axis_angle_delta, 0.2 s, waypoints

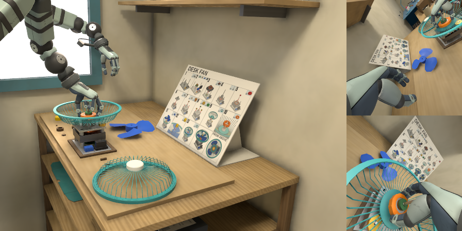R 440 -76 125, -1 0 -100, 91 -42 -1, 46, tips 11 9 104, 20 68 105, 5 67 106, -8 34 51. L 621 205 212, 0 0 -100, -49 87 0, 29, tips 12 -18 105, 20 -60 105, 5 -60 106, -8 -34 56. Base. Camera 119 -1154 469, 50 81 -30, 86 -52 4

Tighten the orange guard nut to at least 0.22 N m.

right position: 0.0 0.0 0.0; rotation: 0.00 -0.04 -1.00 17.0; gripper: 3.2; thumb: 0.1 1.4 -0.1; index: -0.1 -0.7 0.0; middle: 0.0 -0.9 -0.2; ring: 0.0 0.0 -0.2
left position: 0.0 0.0 0.0; gripper: 2.9; thumb: 0.0 0.0 0.0; index: 0.0 0.0 0.0; middle: 0.0 0.1 -0.1; ring: 0.0 0.0 -0.1
base: 0.0 -0.1 0.0
